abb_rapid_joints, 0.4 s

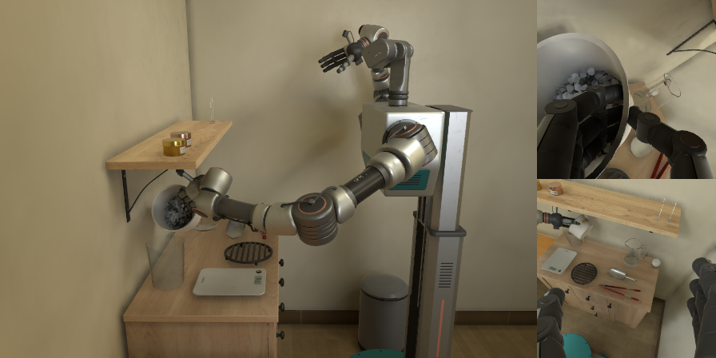R joints 74 112 2 117 -50 92 -80, 226 -381 667, 82 22 -54, 34 -93 13, 126, tips 0 -75 145, 23 74 147, 0 74 147, -23 74 147. L joints 61 36 -64 74 -69 32 -99, 744 82 272, 52 -78 -35, -51 -61 61, 0, tips 0 7 141, 23 -11 145, 0 -8 145, -23 -8 145. Torso joints 737. Base. Camera 440 1442 677, 3 -97 -26, -100 -3 -1
T_ROB_R: MoveAbsJ [74.1,111.9,2.0,117.0,-50.4,91.8,-80.5], vmax, fine, tool0;
T_ROB_R: g_MoveTo 126.1;
T_ROB_R: Set_thumb [0.0,-75.3,145.1];
T_ROB_R: Set_index [23.0,73.6,146.7];
T_ROB_R: Set_middle [0.0,73.6,146.7];
T_ROB_R: Set_ring [-23.0,73.6,146.7];
T_ROB_L: MoveAbsJ [61.3,36.0,-64.0,74.5,-68.8,31.6,-98.8], vmax, fine, tool0;
T_ROB_L: g_MoveTo 0.0;
T_ROB_L: Set_thumb [0.0,7.0,141.4];
T_ROB_L: Set_index [23.0,-11.0,145.5];
T_ROB_L: Set_middle [0.0,-7.5,144.5];
T_ROB_L: Set_ring [-23.0,-7.8,145.0];
Set_torso [736.6];
Set_base [0.0,0.0,0.0];

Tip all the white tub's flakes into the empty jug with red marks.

T_ROB_L: MoveAbsJ [58.0,35.8,-59.9,73.7,-64.0,32.5,-103.2], vmax, fine, tool0;
T_ROB_L: Set_thumb [0.0,-13.0,129.4];
T_ROB_L: Set_index [23.0,6.2,137.6];
T_ROB_L: Set_middle [0.0,4.5,138.0];
T_ROB_L: Set_ring [-23.0,2.1,140.4];
Set_base [0.0,0.2,0.0];
